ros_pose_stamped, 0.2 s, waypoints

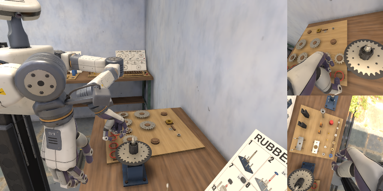R 478 -387 240, 13 68 -72, -10 -72 -69, 30, tips 23 57 117, 21 102 126, 4 103 125, -12 104 121, -28 102 103. L 475 -130 99, 3 -31 -95, -66 -72 22, 23, tips 15 -20 108, 16 -73 108, 6 -44 73, -10 -40 65, -21 -39 59. Base. Camera 640 -706 526, -8 93 -36, 100 9 0
right_pose: {position: {x: 0.4782, y: -0.3875, z: 0.2404}, orientation: {x: -0.925, y: 0.072, z: -0.040, w: 0.370}}
right_gripper: {position: 0.0304}
right_thumb: {thumb_x: 0.0231, thumb_y: 0.0569, thumb_z: 0.1166}
right_index: {index_x: 0.0210, index_y: 0.1015, index_z: 0.1256}
right_middle: {middle_x: 0.0044, middle_y: 0.1032, middle_z: 0.1251}
right_ring: {ring_x: -0.0120, ring_y: 0.1040, ring_z: 0.1214}
right_little: {little_x: -0.0281, little_y: 0.1023, little_z: 0.1033}
left_pose: {position: {x: 0.4753, y: -0.1300, z: 0.0990}, orientation: {x: 0.926, y: -0.344, z: 0.067, w: 0.144}}
left_gripper: {position: 0.0227}
left_thumb: {thumb_x: 0.0154, thumb_y: -0.0205, thumb_z: 0.1081}
left_index: {index_x: 0.0164, index_y: -0.0728, index_z: 0.1084}
left_middle: {middle_x: 0.0062, middle_y: -0.0436, middle_z: 0.0728}
left_ring: {ring_x: -0.0098, ring_y: -0.0403, ring_z: 0.0651}
left_little: {little_x: -0.0215, little_y: -0.0390, little_z: 0.0588}
base: {forward: 0.0000, left: 0.0000, turn_left: 0.000}

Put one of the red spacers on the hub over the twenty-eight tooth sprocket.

right_pose: {position: {x: 0.4508, y: -0.4293, z: 0.2399}, orientation: {x: -0.924, y: 0.084, z: -0.045, w: 0.369}}
right_gripper: {position: 0.0311}
right_index: {index_x: 0.0211, index_y: 0.1026, index_z: 0.1250}
right_middle: {middle_x: 0.0044, middle_y: 0.1030, middle_z: 0.1252}
right_ring: {ring_x: -0.0120, ring_y: 0.1041, ring_z: 0.1214}
left_pose: {position: {x: 0.4661, y: -0.1285, z: 0.0411}, orientation: {x: 0.878, y: -0.467, z: 0.089, w: 0.052}}
left_gripper: {position: 0.0290}
left_thumb: {thumb_x: 0.0164, thumb_y: -0.0165, thumb_z: 0.1071}
left_index: {index_x: 0.0164, index_y: -0.0778, index_z: 0.1074}
left_middle: {middle_x: 0.0062, middle_y: -0.0436, middle_z: 0.0735}
left_ring: {ring_x: -0.0097, ring_y: -0.0407, ring_z: 0.0659}
left_little: {little_x: -0.0213, little_y: -0.0390, little_z: 0.0595}
base: {forward: -0.0001, left: 0.0005, turn_left: 0.000}
